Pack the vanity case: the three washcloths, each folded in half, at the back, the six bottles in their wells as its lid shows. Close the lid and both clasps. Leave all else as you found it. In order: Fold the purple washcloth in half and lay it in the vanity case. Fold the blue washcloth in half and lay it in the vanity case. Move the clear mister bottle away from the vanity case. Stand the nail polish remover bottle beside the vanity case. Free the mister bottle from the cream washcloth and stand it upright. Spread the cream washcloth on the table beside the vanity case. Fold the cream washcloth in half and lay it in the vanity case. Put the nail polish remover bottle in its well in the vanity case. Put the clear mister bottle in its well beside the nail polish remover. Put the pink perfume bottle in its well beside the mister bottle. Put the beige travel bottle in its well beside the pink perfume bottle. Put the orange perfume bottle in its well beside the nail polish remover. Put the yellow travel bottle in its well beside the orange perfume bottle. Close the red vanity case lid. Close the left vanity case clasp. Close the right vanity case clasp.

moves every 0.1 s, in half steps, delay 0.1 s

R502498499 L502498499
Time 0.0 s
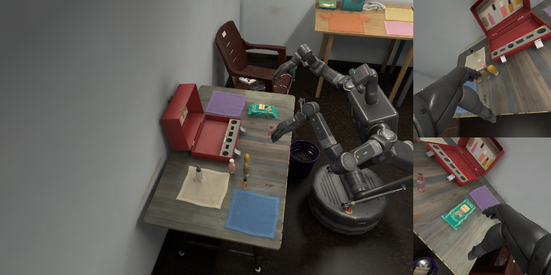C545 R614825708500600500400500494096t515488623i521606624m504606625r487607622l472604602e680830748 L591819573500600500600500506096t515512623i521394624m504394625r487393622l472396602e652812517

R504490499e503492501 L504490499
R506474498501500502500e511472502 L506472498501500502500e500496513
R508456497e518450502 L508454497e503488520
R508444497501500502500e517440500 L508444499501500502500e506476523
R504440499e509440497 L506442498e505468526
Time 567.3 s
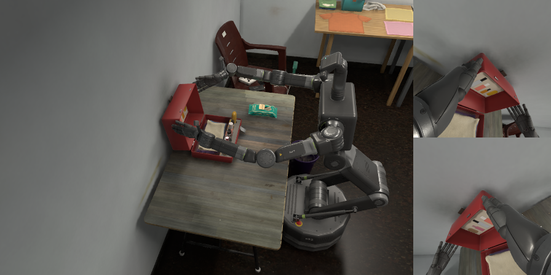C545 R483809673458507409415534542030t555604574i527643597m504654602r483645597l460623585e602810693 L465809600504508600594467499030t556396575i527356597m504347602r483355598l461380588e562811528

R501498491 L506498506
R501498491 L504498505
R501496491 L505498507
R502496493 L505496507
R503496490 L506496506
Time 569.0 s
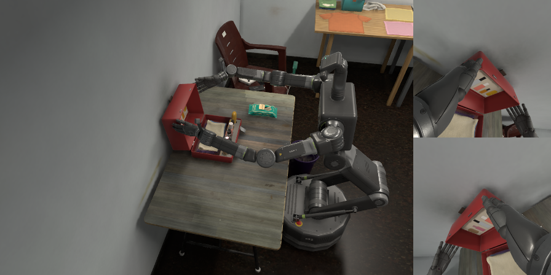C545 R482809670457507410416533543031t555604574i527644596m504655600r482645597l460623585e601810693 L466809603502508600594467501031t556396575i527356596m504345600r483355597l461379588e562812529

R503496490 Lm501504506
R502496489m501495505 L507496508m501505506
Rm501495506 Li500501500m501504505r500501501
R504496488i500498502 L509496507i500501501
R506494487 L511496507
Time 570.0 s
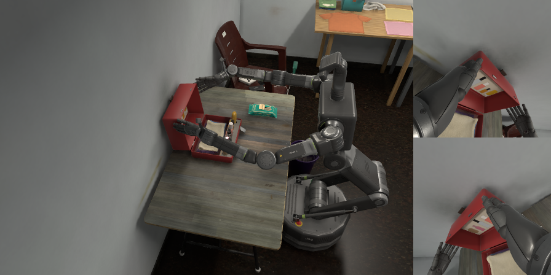C545 R483808669456508411417534544031t555604574i527644596m505655600r482645597l460623585e604811695 L468808603502509600594467501032t556396575i527356596m504344599r482354596l460379588e563813526

R526486483i501498502m500492508 L530486502i500502502m501506506
R528486482 L532486502r500502503
R529486481497494499500i501498502m500492509r501498503 L534486501502506499500m501506506
R531486481i501498503m500492509 L536486500i501502502m501508508r501502503l500501501
R531486481m500491509 L536488500501506497500l500498497
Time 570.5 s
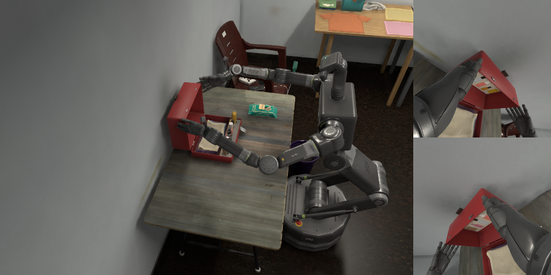C545 R489806668456509411417535544030t555604574i526643597m505655600r482645597l460623585e609811701 L474806601501509600594465502031t556396575i526356596m505345600r482355597l460379588e565814518

R533488480497494499500m500491509r501498502 L537488502i501502502
R533488478i501499501m500491509 L537490502i501502503m500508508
R531490479r501499501 L535490503m500507508r501502502
R527490480 L532492502504506499500i501502502
R525492481497494499500m500491510 L530492502m500507508
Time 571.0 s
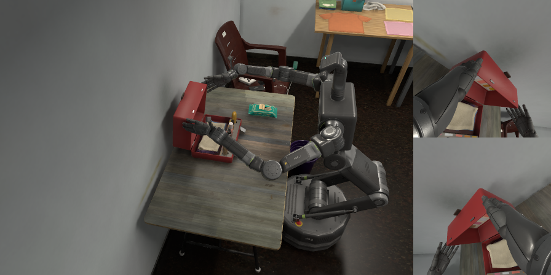C545 R497804666456509411418536544030t555604574i527643597m505654601r482645598l460623585e616812708 L482805599501509600593464502030t556396575i526357597m505346601r482355598l461379588e568815510

R523492481 L527492503501506497500i501501501m500508509r500501501
R518494483 L523494505
R514494485m500490510 L519494506m500509509
R510496486 L515496507m500509509
Rr500499501
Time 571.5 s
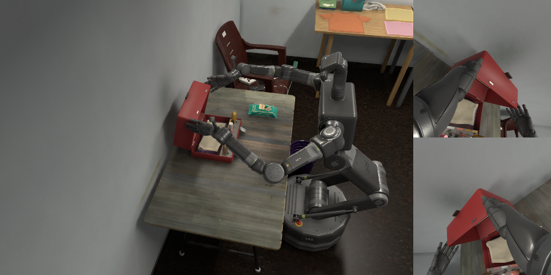C545 R501804665456509411418537544030t555604574i527643597m504654601r483645598l460623585e618812710 L485804598502509600593463502030t556396575i527357597m505346601r483355598l461379588e569815507

hold
Rm500490510
Ri500500501r500500501 Li501500501
R506494485 L510496509r500501500
R510494486i500500499 L513494508i501500500m499509510
R514494485i500499500r500497503 L519494506i500501501
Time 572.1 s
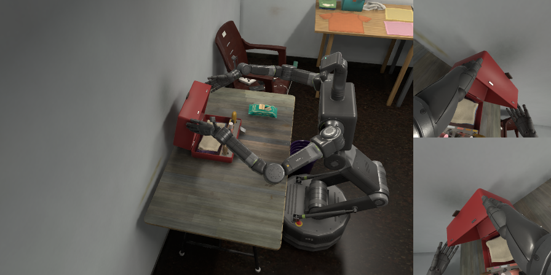C545 R502804665456509411418537544030t555604574i527644597m504654601r482645598l460623585e619812710 L486804598502510600593463502030t556396575i527356597m505346601r482356598l461379588e569816507

R518494483497494499500i500501499m501489511r500496504 L523496505i500501500m500510510
R524496483i500500501r501497503 L528496503i500500499r500499500
R528496482496494499500i500499501r500501499 L532496502503506497500i500501500m500509509r500500501
R531496481496494499500i500499501r500501499 L534498501m500510509r500499500
R533496480497494499500i499498501r500501498 L536500500501506497500i499500500m501510510
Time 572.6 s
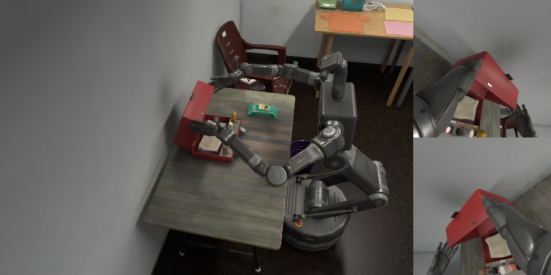C545 R507804664456509411419538544029t555604574i527643598m504653602r482645598l460623585e622812713 L491804597502509600592462502030t556396575i527357597m504346601r482355597l461379588e571816503

R533498480497494499500i500501498r500500499 L539500501501506497500i500499499l500501501
R533500480497494499500 L539500501i500499500m501510510r500501500l499498497
R533502480i501502497 L538502500503506497500
R533502480497494499500i501502496r500500501 L538504500
R533504480i501502496 L538504500501506497500
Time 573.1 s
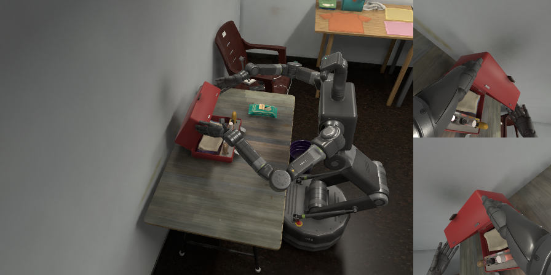C545 R516805662456510411420540544029t555604574i526642599m504653602r482645597l460623585e630812717 L500806595502510600592460502030t556396575i527356596m504346601r482355597l461380588e576817496

R531504481497494499500i501502496 L536506500501504497500
R531504481i501502496 L536506500m500510511
R531506481497494499500i501502495m501491509 L536508500501506497500
R531508481i502502494r500500499 L534510501
R529508481497494499500i501501497 L534510499503506497500m500510510
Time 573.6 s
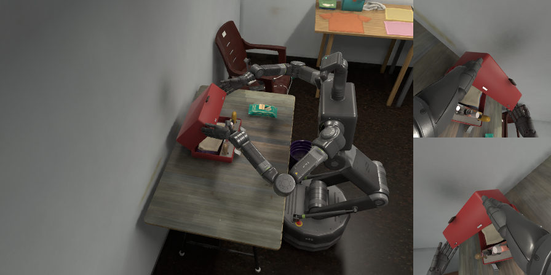C545 R523808660456510411420542544030t555604574i527644596m504653602r482645598l460623585e634812719 L507808593502511599591459502030t556396575i527356597m504346602r482355597l460379588e579818491

R528510484i500499502 L534512501m500511510
R528510484496494499500 L532512502503504497500
R528512482496494499500 L532514502
R528512482497494499500i499500501r500500501 L532514502501506497500m500510510
R528514482497494499500 L532516502501506496500
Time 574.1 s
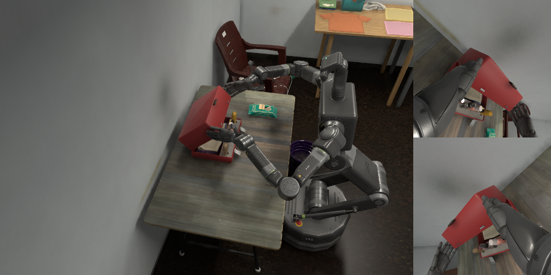C545 R530812658457511410421544543030t555604574i527643597m505654602r482645597l460623585e641813722 L514813591502511599590457503030t556396575i527356597m504347602r482355597l460379588e584819486

R526516483m500490510 L532516502
R526516484496494499500 L530518502
R526516483r500500499 L528518503503506497500
R522516484497494499500 L527518503
R522516484497494499500r500500499 L527518503
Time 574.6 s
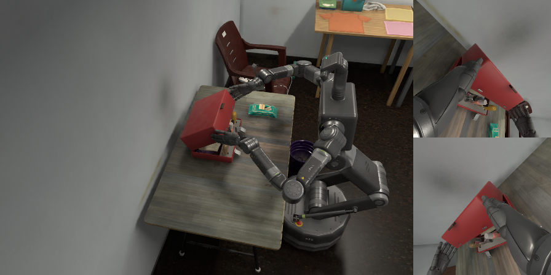C545 R536817657457511410422545543030t555604574i526644597m504654602r482645597l460623585e646814723 L520818590503511599589455503030t556396575i527356597m505347602r482355597l460379588e588820482

R518516485r500500501 L522516503501504497500
R516512486496494499500r500500501 L519512506
R512508485 L515508507503506497500
R508504487r500501498 L513506506m500509510
R506500487m501490511r500501499 L511502507
